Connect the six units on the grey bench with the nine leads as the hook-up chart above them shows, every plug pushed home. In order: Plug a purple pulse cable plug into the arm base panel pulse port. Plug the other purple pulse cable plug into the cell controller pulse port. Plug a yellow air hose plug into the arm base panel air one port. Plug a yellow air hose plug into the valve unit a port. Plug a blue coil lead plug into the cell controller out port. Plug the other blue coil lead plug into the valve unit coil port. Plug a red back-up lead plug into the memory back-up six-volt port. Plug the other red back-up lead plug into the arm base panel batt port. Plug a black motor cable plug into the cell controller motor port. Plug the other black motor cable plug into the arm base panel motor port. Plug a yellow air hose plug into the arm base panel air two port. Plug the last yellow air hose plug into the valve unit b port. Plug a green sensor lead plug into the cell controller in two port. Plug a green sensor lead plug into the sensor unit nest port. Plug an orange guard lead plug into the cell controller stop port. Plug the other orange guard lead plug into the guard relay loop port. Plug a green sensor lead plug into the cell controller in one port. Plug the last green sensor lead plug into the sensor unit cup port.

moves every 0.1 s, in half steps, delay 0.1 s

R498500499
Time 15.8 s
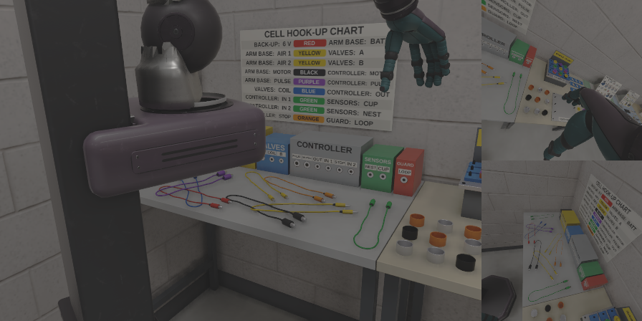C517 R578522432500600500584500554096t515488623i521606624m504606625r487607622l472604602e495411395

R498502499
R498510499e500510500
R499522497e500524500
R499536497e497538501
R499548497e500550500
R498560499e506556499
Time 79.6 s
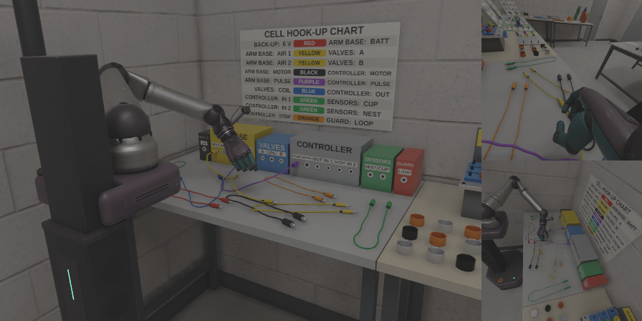C517 R513607555548587509518500402007t517531606i518563608m506544574r490540566l478540560e403528571

R539578413500526500500
R525576439500518500500
R514558466500510500500
hold
R501514491
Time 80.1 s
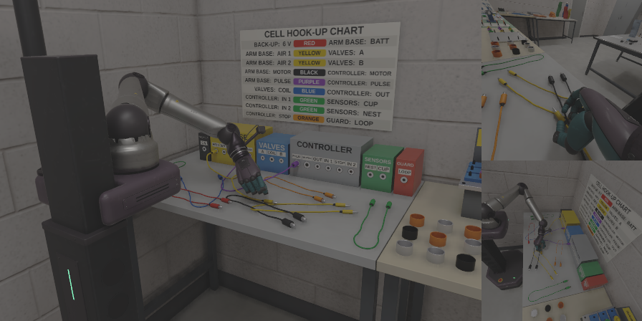C517 R520621541548588502504500400007t517531606i518563608m506544574r490540566l478540560e414537576

R501504496
hold
hold
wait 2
R501500496500516500500
R501504496500534500500
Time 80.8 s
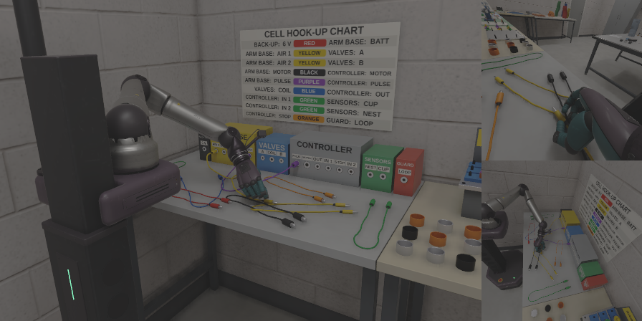C517 R520622540548588501503500400007t517531606i518563608m506544574r490540566l478540560e414537576

R502506494500558500500
R505510493500572500500
R503512492500574500500
R505514493500566500500
R506516502500546500500
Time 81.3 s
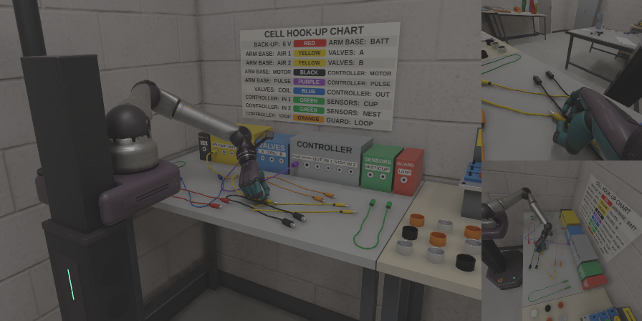C517 R520624539545587482464500407007t517531606i518563608m506544574r490540566l478540560e426544578

R509520508t500505500i500495500
R511520515502510501500
R512518518
R510512514i501495500
Ri500499500
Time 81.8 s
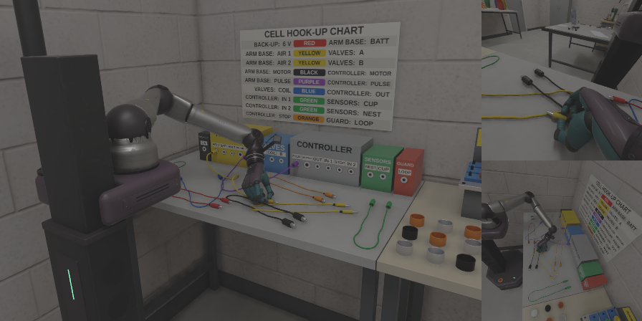C517 R522627541542587476450500413001t517536607i518560608m506544574r490540566l478540560e432547578

Rt500497500
Rt501501498i501496498m500500499r500500499l501500499
R503504499t501502498i501495498m500500497r500500497l501500498
Ri501494498l501500497
R501504498m500500497r500500497
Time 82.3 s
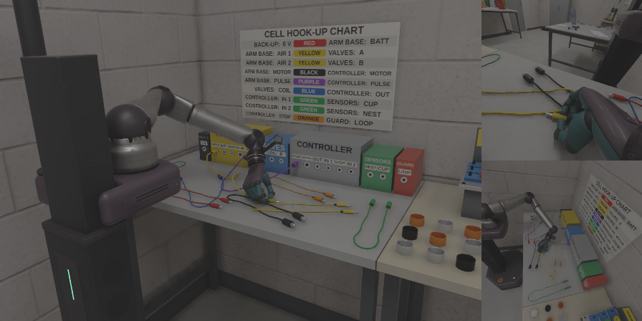C517 R522627542542588476450500413001t518535606i519558608m506544572r490540564l479540558e432547578

Rt500504499m500500497r500500497l500500498
Rt500505498i500494497m500500497l500500498
Rm500500497r500500497l500500498
Rt501506497i501493496m500500497l500501498
hold
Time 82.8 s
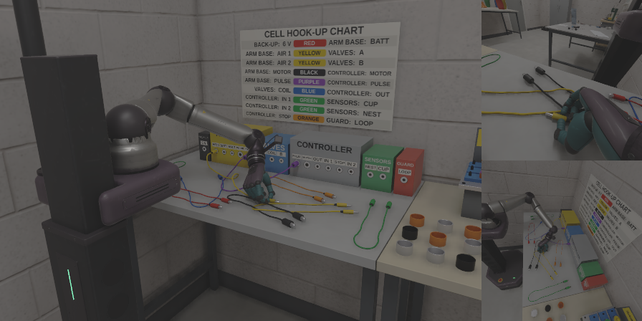C517 R522627542542587476450500413001t517535606i518558608m506544568r490540560l479540555e432547578

R500492500t501508497i502492496m500500497r500501498l500501498
R500468500t501508496i502491496m500501498
R499438509500488500500t501509496
R496412519500472500500t501510495i501490494r499501499
R490398539502452501500t501511495i501489494e416436491
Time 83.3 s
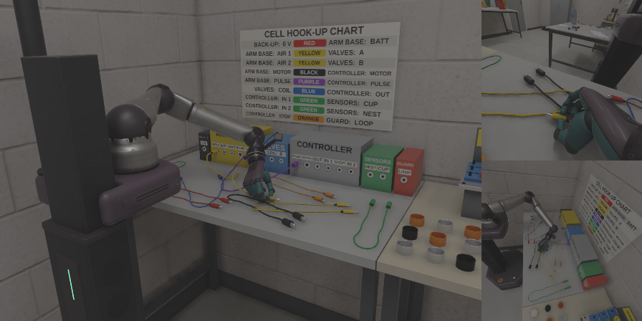C517 R522622543542588477453500412001t518535606i519557608m506545564r490541558l478541553e429542578

R486396559501436503500e399430484
R482408582501424503500t501512493i503488493m500500499r500501499l500501499
R480430603501418503500
R475458619501418503500
R474478628499420502500
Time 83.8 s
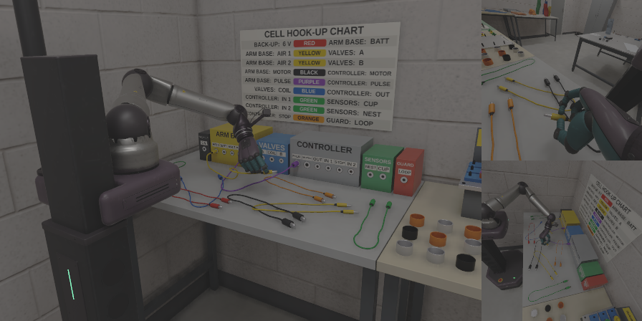C517 R519605558546589499496500400000t518541603i524550604m506545564r490542557l478542552e410529574

R474490633499422502500t501507497i497496499m500500499r500501499l500500499
R474496635499422502500t500500503i496501504m500499511r500498509l501497508
R475504634501420503500t500501503i496501503
R475514634501420503500t500503502
R480526620502424501500t501504498i500496498m500500502r500500502l500500502
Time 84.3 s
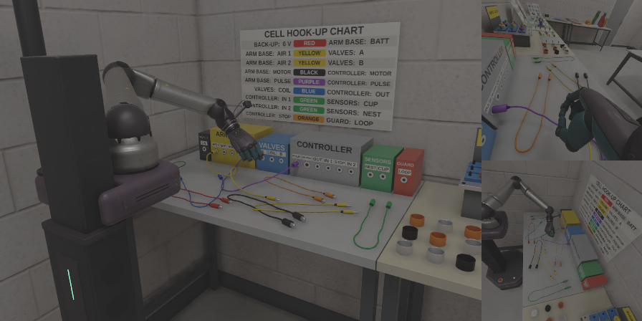C517 R514603585539590521548500412000t517540607i520552608m506543573r490540564l479539558e401524569

R487524581500448500500t501506496i501494496m500500497r500500497l501500497
R493516541t501502498i500496498l501500497
Ri500497499m500500497
Rt501502499i501498499m500500497r500501498l500501498
Rt501502499m500500497r500501498
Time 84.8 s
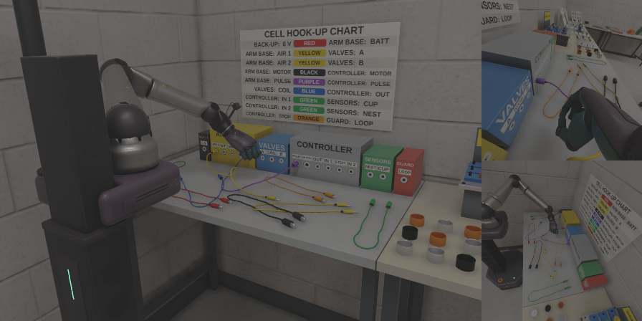C517 R511607599531590531571500430000t517540606i519551608m506543571r490540562l479539556e401523569

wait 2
Ri500499499
hold
Rt501501499
hold
R504492481500506500500t501499499i500501499m500500501r500500501
R509484460500516500500t500493500i499509500m500500504r500500502l500500502
R514478427501528498500t500487502i498515501m500500506r500499505
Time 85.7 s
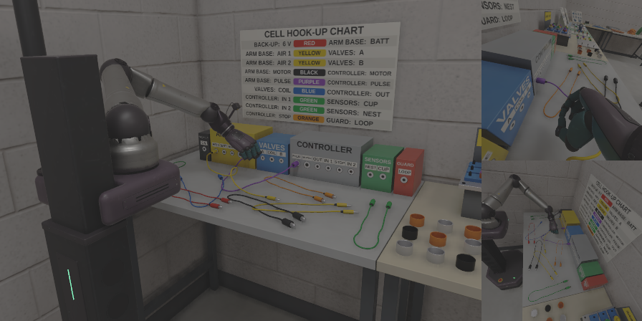C517 R512607598532590531570500429000t518539606i520553607m506543568r490541561l479540555e401523569

R521478400501538498500t500488501i498514501
R525482381502546497500l500500502
R527488373502548497500t500497499
R527496370502550497500i499500500
R530502370501550498500t500501500l500500501
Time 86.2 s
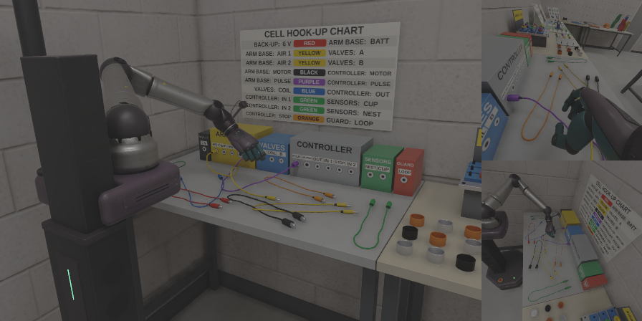C517 R516603578540589522549500413014t518527606i518568608m506543574r490540566l478540558e402523569

R527520373501552498500t500501500
R526538382499554497500
R521564400499550497500l501499501
R516584421499546497500
R510588446499534497500
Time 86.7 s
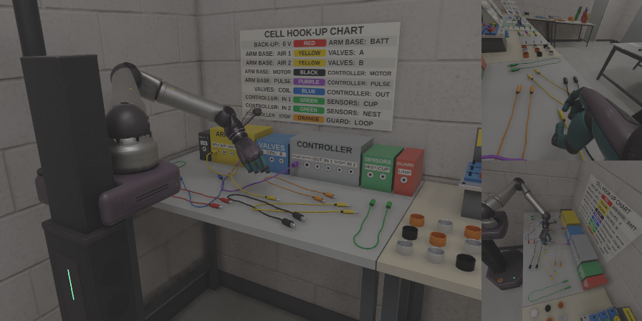C517 R521610555547588507516500401013t518528606i517567608m506543574r490540566l479539559e411531574

R504578469
R501552484500510500500
hold
R502510497
hold
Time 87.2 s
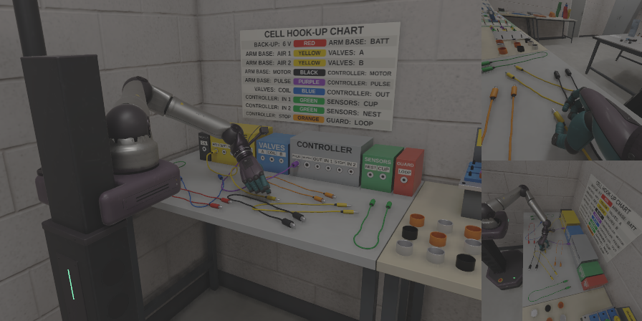C517 R522622549548587501503500400013t518528606i517567608m506543574r490540566l479539560e415539576

hold
hold
hold
R499500497500512500500
R499504497500526500500
R502506497500544500500
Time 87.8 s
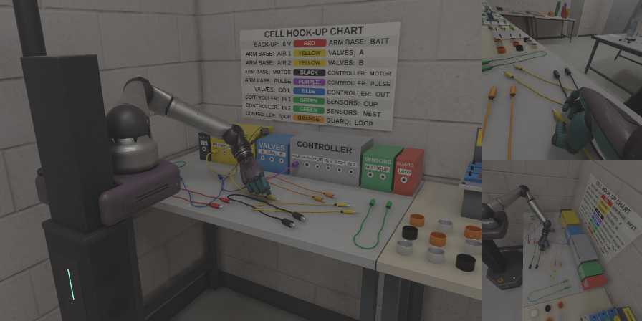C517 R522622549548588499498500400013t518528606i517567608m506543574r490540566l479539560e416540577

R505510496500558500500
R506510495500566500500
R505510493500568500500
R503512495500562500500
R503514495500550500500t500504500i501494500
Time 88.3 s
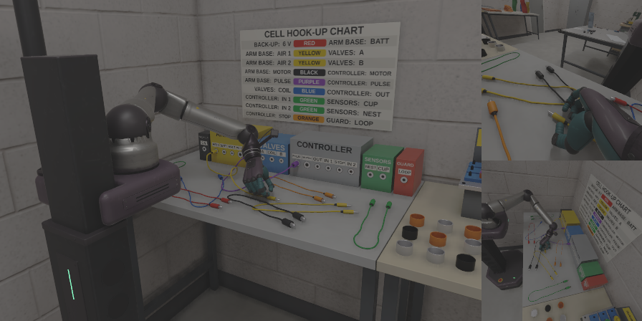C517 R523624548544587479458500409013t518528606i517567608m506543574r490540566l479539560e430545578

R502522497500532500500
R502526497502518501500t500504500
R499522497i501494499
R501514496i501494500
Rt500502500
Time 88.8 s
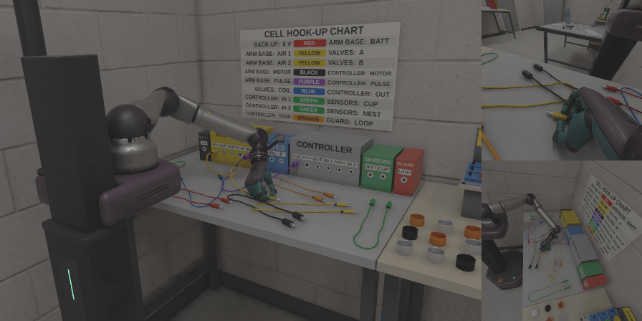C517 R523628547540587473445500417004t518532606i519558608m506543574r490540566l479539560e436548578

Rt500503500i500495500
Rt500501500i500498499
Rt500504498i500495497m500500498r500501498l500501498
Rt501508496i502492495m500500497r500500497l501500497
Rm500500497
Rt500506497i501493497m500500497r500500497l501500497
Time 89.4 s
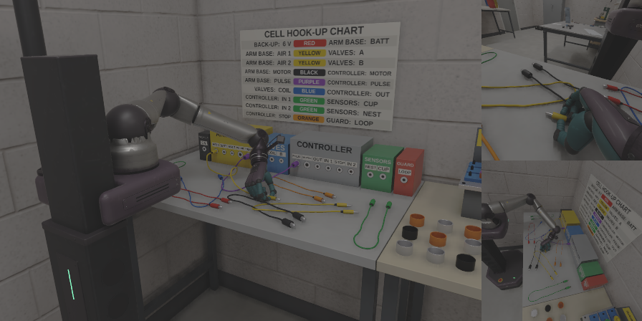C517 R523629547540588473445500417001t518534606i519556608m506544572r490540564l479539558e436548578

Rt500504499i500495498m500500497r500500497
Rt500503499i500496498m500500497l500500498
Ri501495498m500500497r500500497l500500498
R500488500t501507497i502491496m500500497
R500466500500498500500t501513494i502487493r500501498l500501498
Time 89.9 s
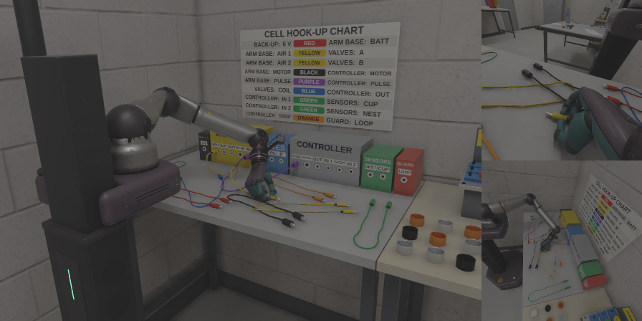C517 R523628547540588473445500416001t518534606i519556608m507544567r490540560l479539554e436548578

R498438506500488500500t502514492i503486491m500501497
R494414515500470500500t501510495i501490494r500501498l500501498e442450499
R490400532502452501500t502509495i500491494m500501498e416438495
R486396549502434501500m500501498r499501498
R482406568501424503500l500501499
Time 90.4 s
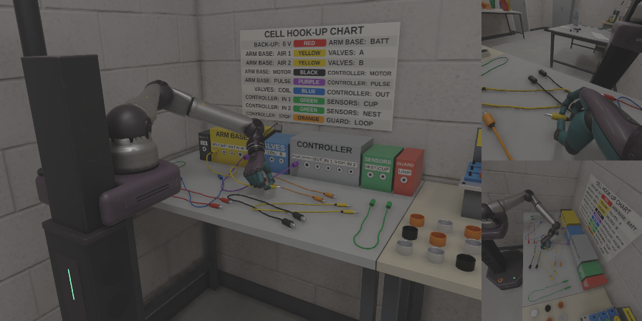C517 R522615551544588481460500409001t517534606i521556608m507545564r491541557l479541552e425538577

R478426584501418503500
R474450604499416502500r500502499
R472472617499416502500t501508496
R469488625499416502500
R470496628501416503500
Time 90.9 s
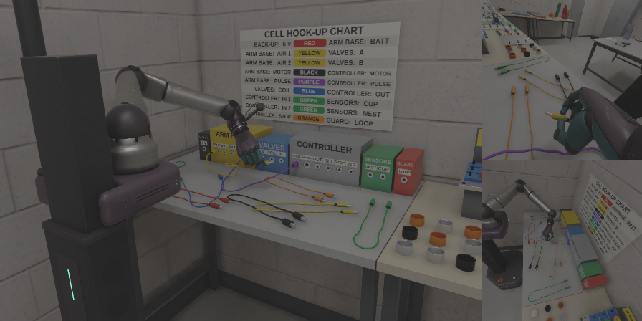C517 R518603571546589506514500401001t518534606i519556608m507545562r490543556l478542551e407528572

R470506628501416503500t502510495i502489494
R474514625501416503500t502512493i502487492
R477534618499418502500t502514492i501486490
R482554607499420502500t503517490i498484488
R490566588499434502500t503518489i502482487
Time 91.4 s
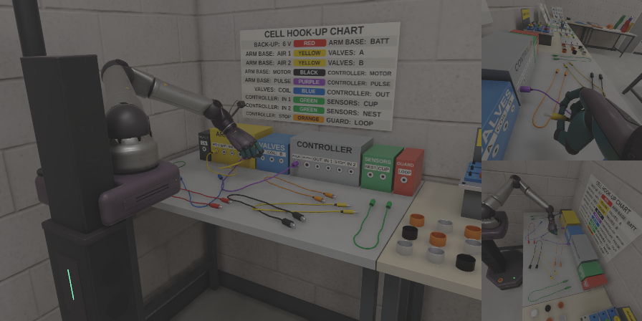C517 R512606597533590528565500424001t518534606i519555608m507545562r490543556l478542551e402523569

R502560567500454500500
R510544546502474501500t503518489
hold
hold
R502502501t502514492i503486491
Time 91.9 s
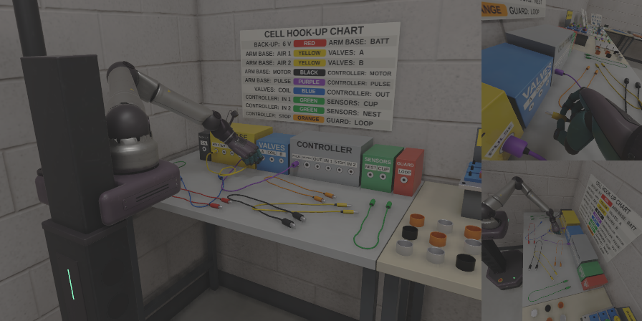C517 R512616609524590535583500444001t518535606i519555608m507545562r490543556l478542551e406526571

Rt502510495i502490494m500500499r500501499l500501499
Rt502508496i502491495
hold
Rt501508496m500500501
hold
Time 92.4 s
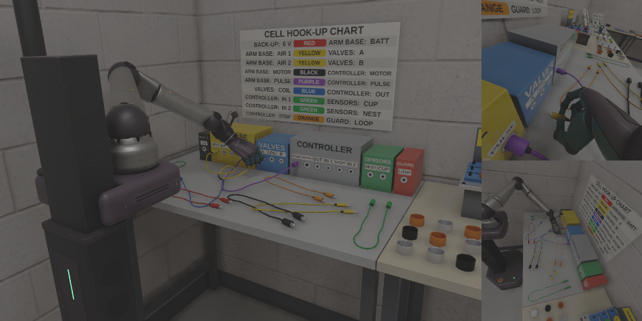C517 R512616609524590536583500444001t518534606i521556608m507545561r490544555l478543550e406526572

hold
hold
hold
Rr500499501l500499501
hold
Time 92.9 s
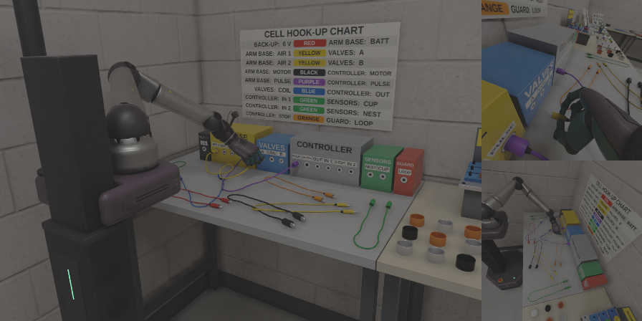C517 R512616609524590536583500444001t518534606i521556608m507545563r490544555l478543550e406526572

hold
R507498505496506502500
R516498516488512506500
R522498525484516509500
R524498529483516510500
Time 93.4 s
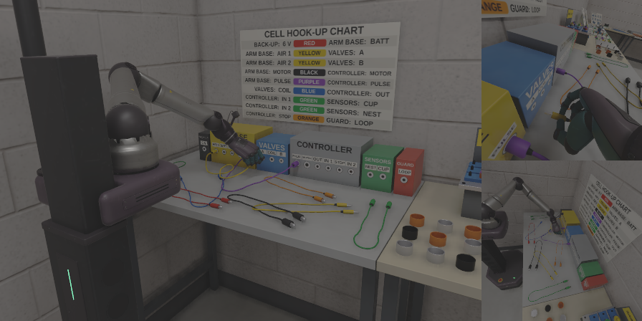C517 R513616610524592532581500441001t518534606i521556608m507545563r490543556l478542551e409528573

R520498521489512509500
R514496515493508507500t502509496i500490494
R509496508
R505498506t502508496i500491494
R505498506
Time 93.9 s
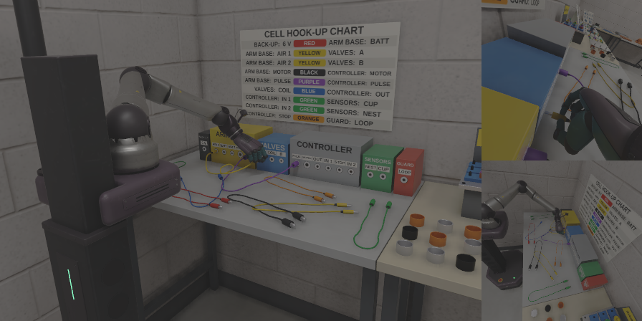C517 R516616614521595524576499436001t519534606i519556608m507545563r490543556l478542551e415530575

R505500503i502491495
R504498505
R505498506t501510495i502490494l501500500
Rt502512494i502488492
Rt502514493i502486491
